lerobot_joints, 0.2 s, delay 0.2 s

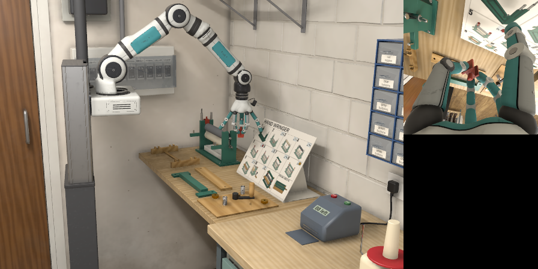R joints 0 46 91 0 43 112, 647 4 1069, 0 0 -100, -38 -93 0, 23, tips 0 -20 146, 92 -30 144, 11 16 145, -11 15 146, -98 -31 142. Torso joints 906. Base. Camera -76 -2045 1598, 24 94 -25, 97 -25 1
{"j1.pos": -0.2, "j2.pos": 45.9, "j3.pos": 91.0, "j4.pos": 0.4, "j5.pos": 43.2, "j6.pos": 112.1, "grip.pos": 14, "thumb_x.pos": 0.0, "thumb_y.pos": -19.8, "thumb_z.pos": 146.2, "index_x.pos": 92.0, "index_y.pos": -29.7, "index_z.pos": 144.2, "middle_x.pos": 10.7, "middle_y.pos": 16.3, "middle_z.pos": 145.4, "ring_x.pos": -10.8, "ring_y.pos": 15.2, "ring_z.pos": 146.2, "little_x.pos": -97.7, "little_y.pos": -31.4, "little_z.pos": 141.6, "t1.pos": 905.7, "forward.pos": 0.0, "left.pos": 0.0, "turn_left.pos": 0.0}

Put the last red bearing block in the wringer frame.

{"j1.pos": -8.9, "j2.pos": 42.4, "j3.pos": 88.9, "j4.pos": 1.2, "j5.pos": 49.1, "j6.pos": 104.1, "grip.pos": 5, "thumb_x.pos": 0.0, "thumb_y.pos": -4.9, "thumb_z.pos": 138.2, "index_x.pos": 89.0, "index_y.pos": -28.4, "index_z.pos": 145.5, "middle_x.pos": 10.7, "middle_y.pos": 5.3, "middle_z.pos": 141.4, "ring_x.pos": -8.8, "ring_y.pos": 1.2, "ring_z.pos": 139.2, "little_x.pos": -99.7, "little_y.pos": -32.2, "little_z.pos": 140.1, "t1.pos": 905.7, "forward.pos": 0.1, "left.pos": 0.0, "turn_left.pos": 0.0}
